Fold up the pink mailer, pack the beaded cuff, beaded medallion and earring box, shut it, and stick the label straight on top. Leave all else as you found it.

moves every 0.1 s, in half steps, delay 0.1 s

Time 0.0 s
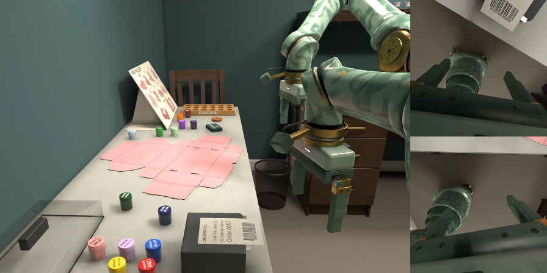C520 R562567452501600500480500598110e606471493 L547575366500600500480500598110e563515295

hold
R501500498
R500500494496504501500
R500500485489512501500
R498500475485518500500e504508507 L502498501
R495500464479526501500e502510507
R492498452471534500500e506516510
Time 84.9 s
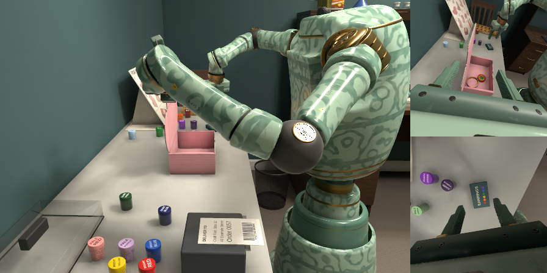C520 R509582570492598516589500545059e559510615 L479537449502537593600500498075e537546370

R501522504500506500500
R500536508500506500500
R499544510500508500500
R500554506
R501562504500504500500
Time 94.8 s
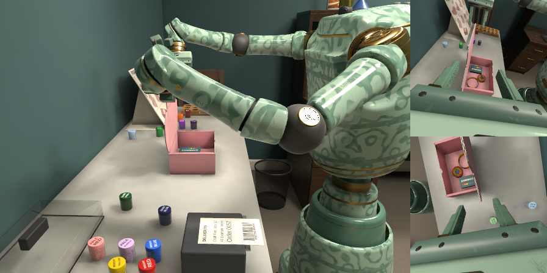C520 R474550528499591459400500502057e538515583 L478537449502537593600501497075e543542382

R487498501 L485500500 B492499501
R494498500 L491498502 B495499500
hold
hold
hold
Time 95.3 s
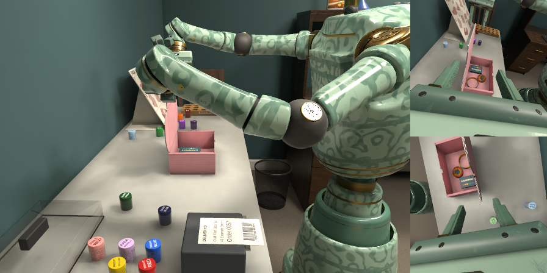C520 R474550528499591459400500502057e539514580 L478537450502537593600501498075e544541385

hold
hold
hold
R501510496500500500474 L494504513500500500460
R502522492 L486512529500500500460
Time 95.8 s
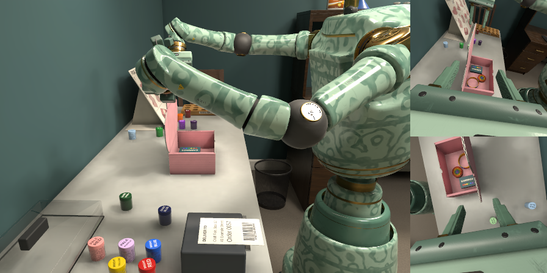C520 R474550528499591459400500502057e539514580 L478537449502537593600501498075e544541385

R501536488499500502500 L475520553499500502460
R502544484501502502500 L469526568
R503544482 L478528569499500502500
R500536484 L490524560
R500526485 L499518543
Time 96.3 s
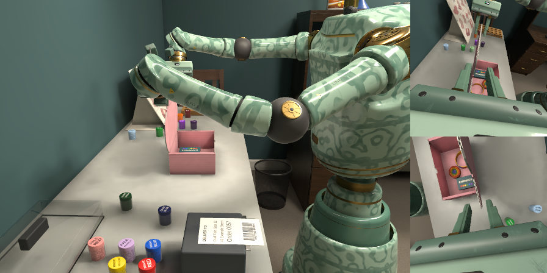C520 R474560524498592460400499503031e539520579 L472543463502537593600501497030e539542396

R501518490 L500510529
R501508496 L500504515
hold
hold
hold
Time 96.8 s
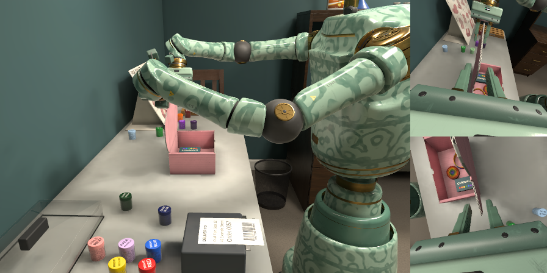C520 R474564522498591460400499503031e539522578 L472545470502538593600502497030e538544400

hold
hold
R502498501 L504498499
hold
R502498499
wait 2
R502498501500500500470 L502498499500500500470
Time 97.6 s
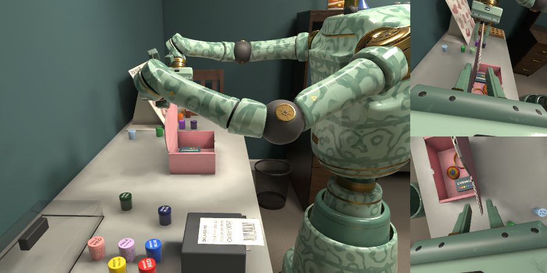C520 R474564522497591460400498503031e539522578 L472545470502538593600502498030e538544399

hold
hold
L500500500
hold
hold
L502500501499500502500
